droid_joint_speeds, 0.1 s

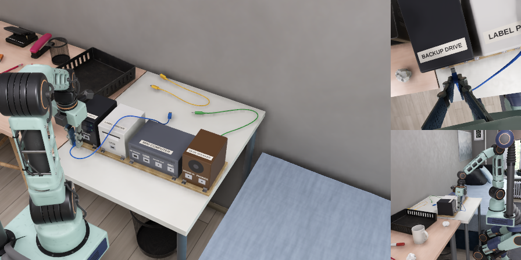R joints -38 -6 -6 132 1 46 29, 317 179 816, 11 9 -99, 3 -100 -9, 12. Torso joints 132. Base. Camera -449 -637 1815, 67 32 -66, 46 -89 4

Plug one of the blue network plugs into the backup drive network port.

[0.02, 0.03, -0.03, -0.02, 0.01, 0.00, -0.06, 0.97, 0.000, 0.000, 0.000, 0.00]
